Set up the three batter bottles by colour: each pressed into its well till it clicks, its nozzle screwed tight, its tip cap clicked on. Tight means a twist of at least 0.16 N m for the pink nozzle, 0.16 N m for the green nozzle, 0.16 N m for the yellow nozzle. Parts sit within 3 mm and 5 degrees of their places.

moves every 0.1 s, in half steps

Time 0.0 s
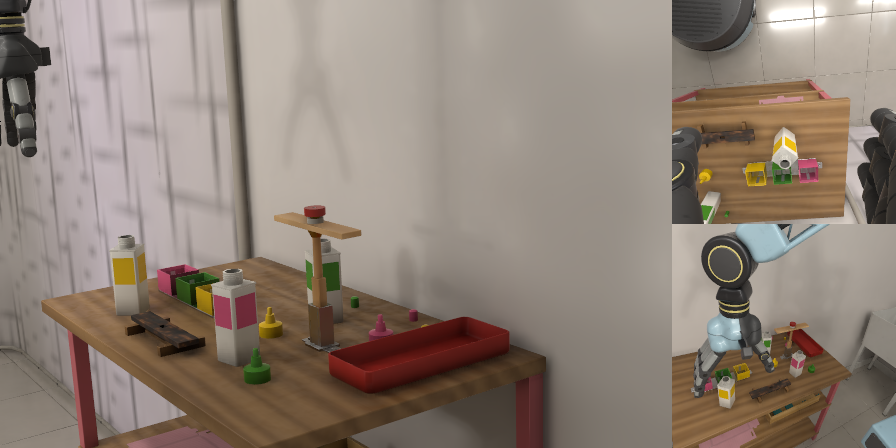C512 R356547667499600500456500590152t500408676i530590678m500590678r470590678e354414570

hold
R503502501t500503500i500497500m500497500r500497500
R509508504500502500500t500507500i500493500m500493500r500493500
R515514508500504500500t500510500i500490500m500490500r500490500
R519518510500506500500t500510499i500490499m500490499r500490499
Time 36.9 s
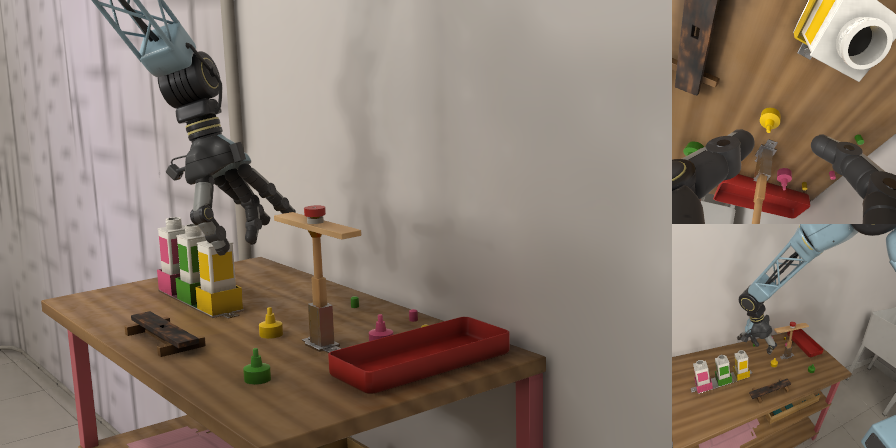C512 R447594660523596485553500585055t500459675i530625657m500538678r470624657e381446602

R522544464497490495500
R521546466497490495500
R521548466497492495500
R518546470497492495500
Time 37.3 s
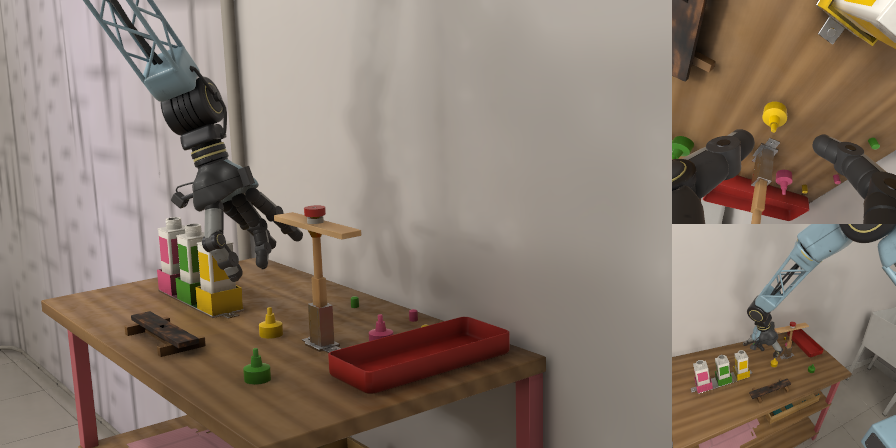C512 R451604653528595485547500588056t500459676i530625657m500538678r470624657e383450605

R516542471497494495500
R516538474498496496500
R512530480499496498500
R509518486
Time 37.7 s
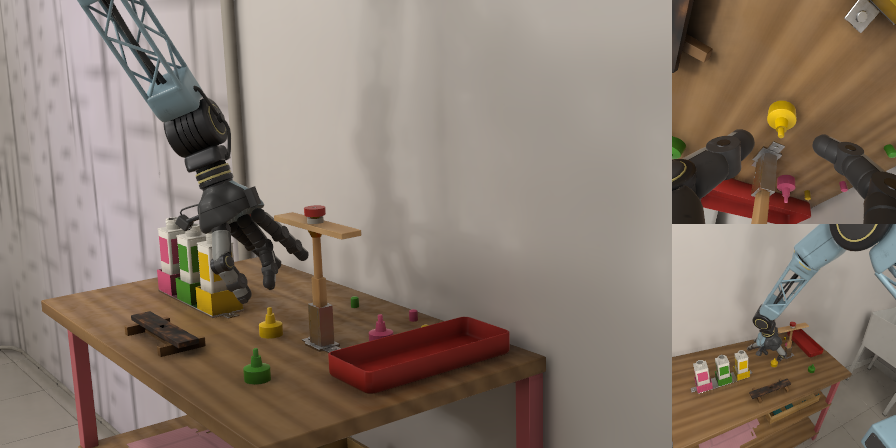C512 R454611648530594485544500590056t500459676i530625657m500538678r470624657e384454607

R503508492
hold
hold
hold
R504512498
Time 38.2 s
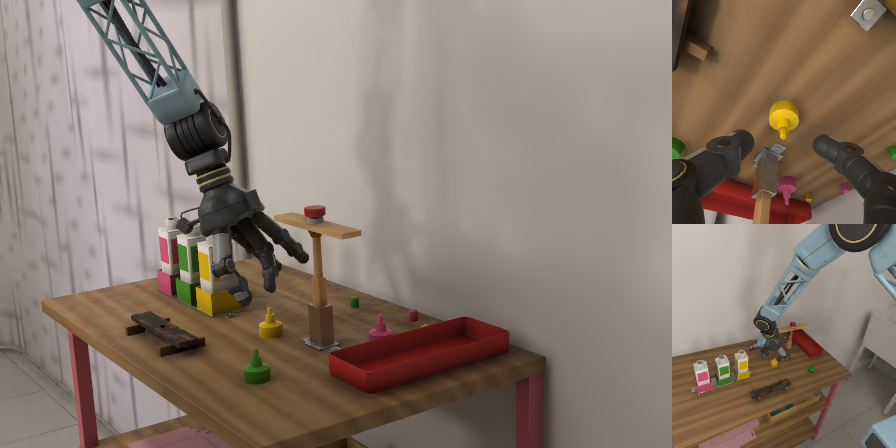C512 R454612647530594485544500590056t500459676i530625657m500539678r470624657e384454607

R507526496
R511536494
R512538493
R511538492
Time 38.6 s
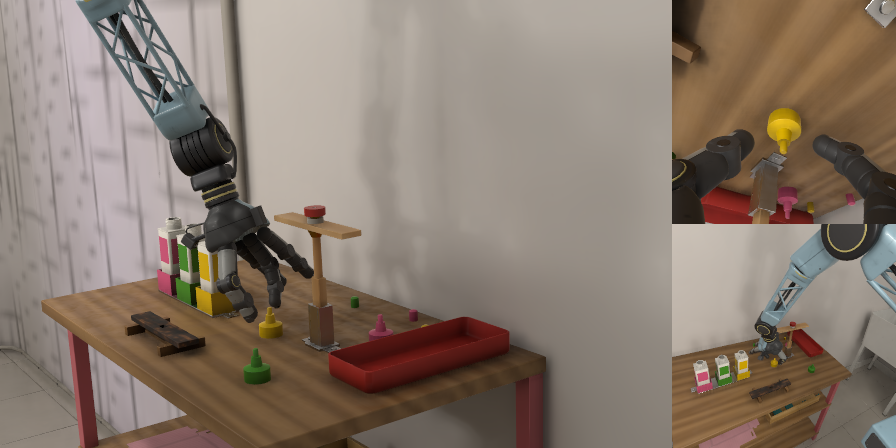C512 R457619646530594485544500590056t500459676i530625657m500539678r470624657e387459610

R512536493t500501500m500499500
R511532494
R509524495t500504499i500496504m500494499r500496503
R505516497t500503500i500500501m500498500r500500499
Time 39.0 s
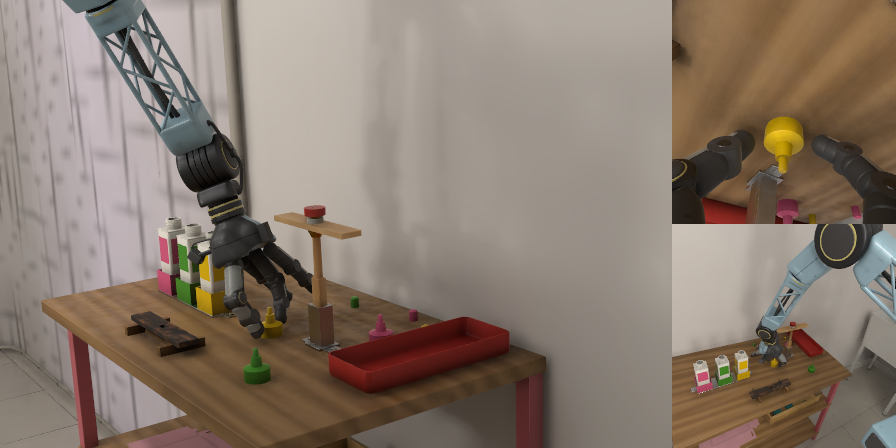C512 R459625645530594485544500590051t500461675i530624658m500536677r470622659e389464612

R504510498t500502500i500499501m500497500r500500499
R502506499t500504500i500497502m500495500r500496504
Rt500500501i500501499m500499500r500502499
Ri500504496m500502501
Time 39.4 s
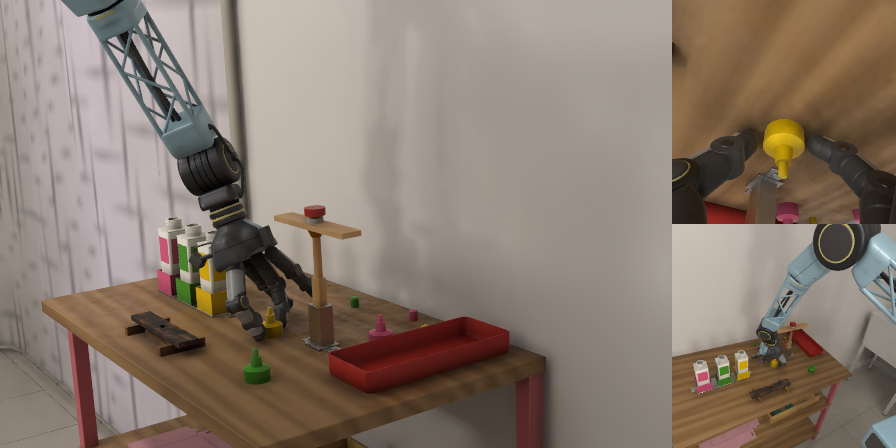C512 R459626645530594485544500590046t500463676i530619662m500533678r470623659e390465613

Rt500502501i500506495m500499501
Rt500506500m500494500
Rt500509500m500490500
Rt500511500m500488500
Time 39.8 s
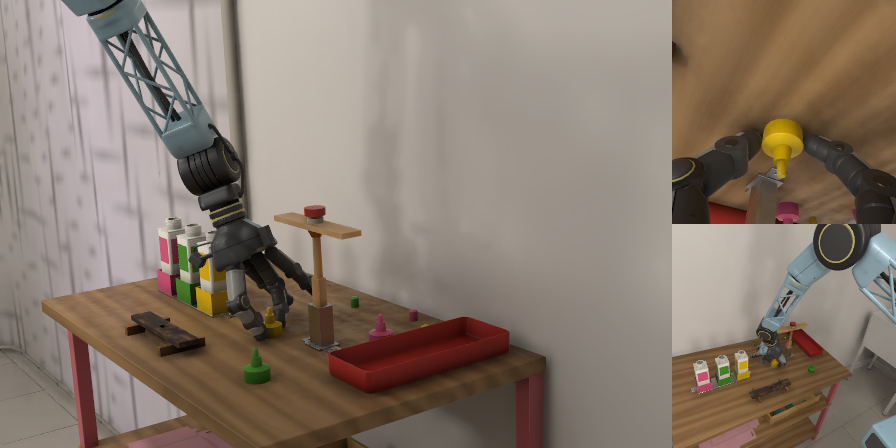C512 R459626645530594485544500590037t500467676i530624658m500528678r470625657e390465612

Rt500513500m500489500
Rt500502499m500497499r500499501
Rt500503498i500497503m500494497r500495505
Ri500494505r500493506
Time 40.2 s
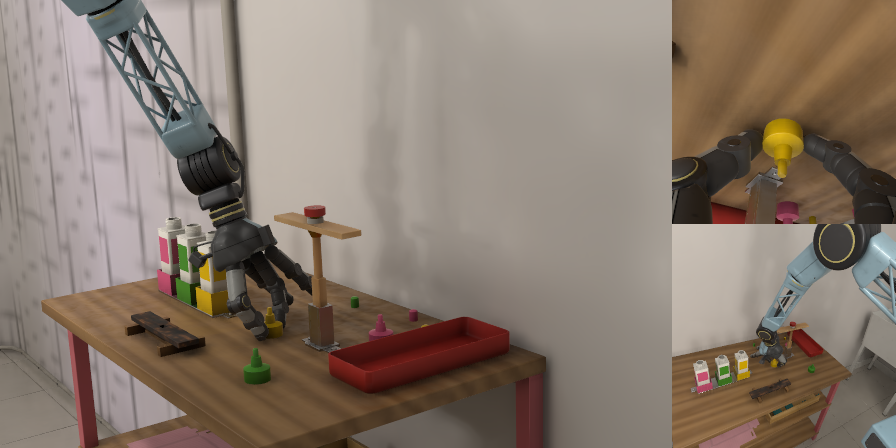C512 R459626645530594485544500590036t500468676i530623659m500528678r470623659e389465612

Ri500493506r500492506
Ri500494505r500495504
Ri500495504r500498501
hold
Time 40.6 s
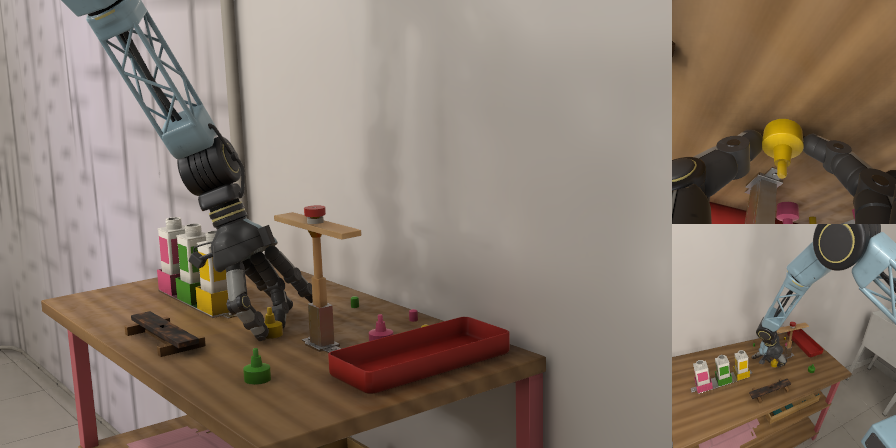C512 R459626645530594485544500590036t500468676i530615665m500527678r470611668e390465612

hold
R492476502502502499500
R484452508502504499500
R475426520500510500500
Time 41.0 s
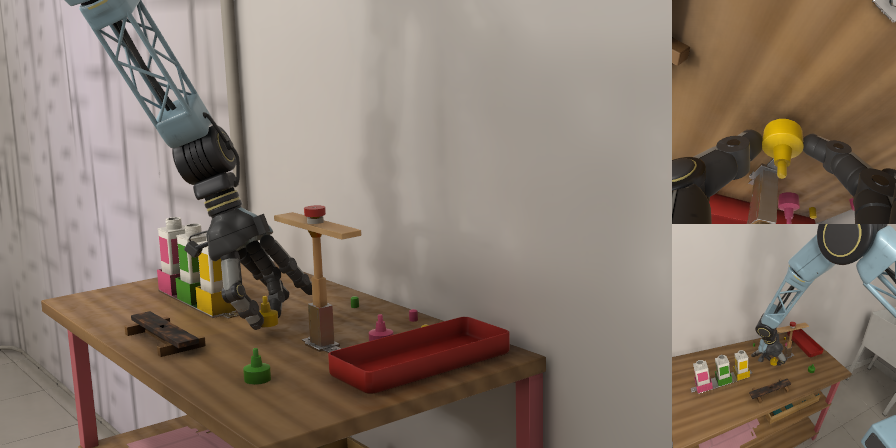C512 R457620646530594485546500589036t500468676i530614666m500527678r470608670e387461611

R468418530500518500500t500503499m500496499
R464420548500524500500i500501499r500507495
R461426559500526500500
R463432567498528501500r500507495
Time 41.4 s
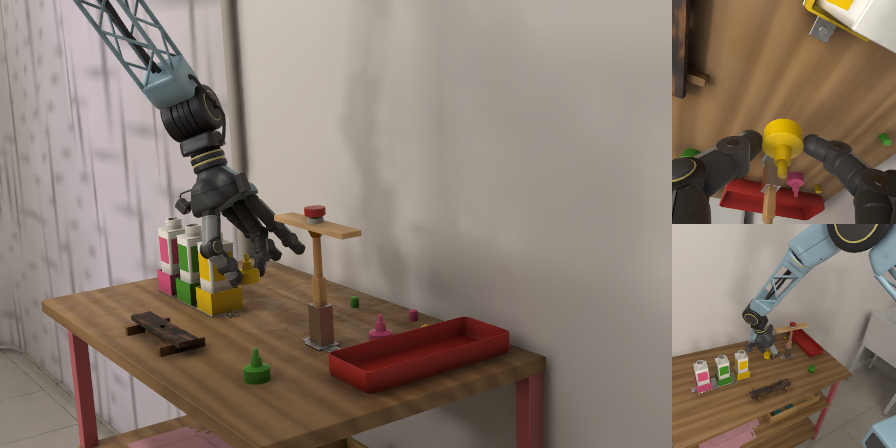C512 R449603656527594480560499580036t500468676i530615665m500528678r470612668e380454609

R464432569498530501500i500498501m500494498
R464434569498530501500i500496502r500502498
R462436570500528500500i500495503
R460444571500526500500t500504499i500494504
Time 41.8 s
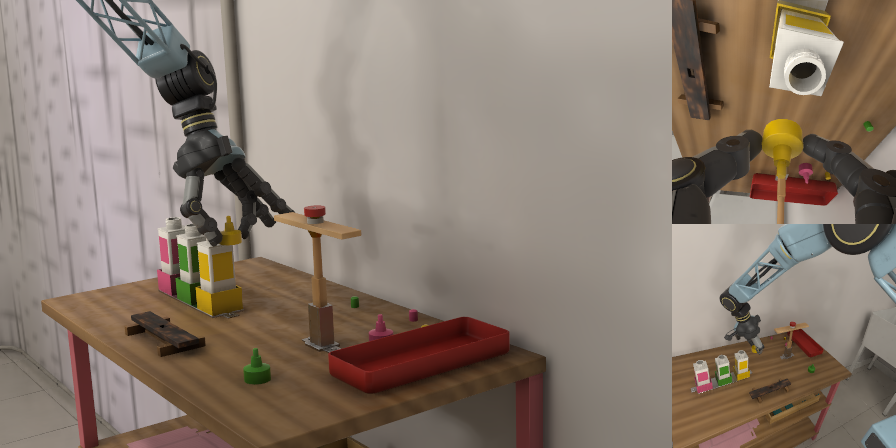C512 R441590671522594474576500565036t500468676i530610668m500527678r470611668e374454612

R460452573500524500500i500495503r500502498
R463476567500518500500
R470496554500512500500
R482506530
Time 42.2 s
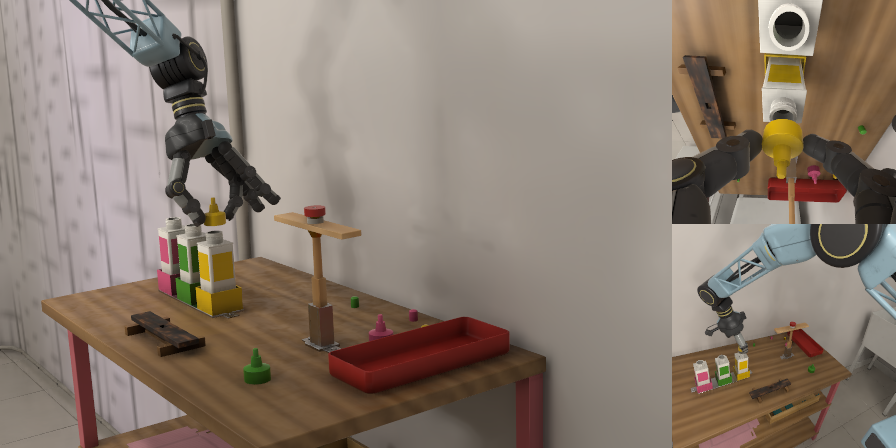C512 R434585683519594472583500556036t500468676i530606670m500527678r470608670e371459617

Rt500503499m500495499
Ri500502499m500496499r500507495
Ri500503498
Ri500503498r500507495
